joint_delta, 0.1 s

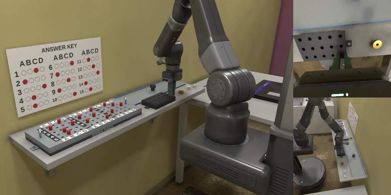R joints 21 41 99 0 40 -20, 448 -217 41, 0 0 -100, 0 -100 0, 12. Torso joints 487. Base. Camera -270 814 498, 61 -71 -36, -76 -65 1

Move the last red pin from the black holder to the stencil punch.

R500487497500517500495
